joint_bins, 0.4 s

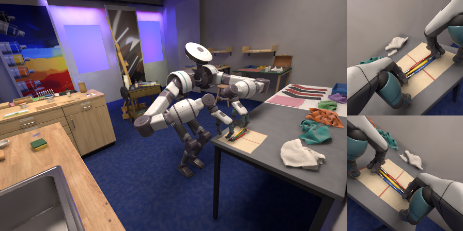R joints 72 66 -33 138 52 -84 49, 598 -250 836, -1 0 -100, 99 15 -1, 34, tips 20 30 153, 31 85 155, 5 84 155. L joints 116 28 -84 128 48 -96 87, 601 -72 836, -3 0 -100, -99 14 2, 32, tips 21 -32 153, 29 -84 154, 6 -83 154. Torso joints 281. Base. Camera 1107 -1068 1407, -72 57 -41, 65 76 -8

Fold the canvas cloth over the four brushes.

123 128 126 128 123 132 128 67 128 129 129 127 127 128 128 128 128 125 128 125 128 123 129 128 68 128 128 128 128 128 128 128 128 128 128 128 128 128
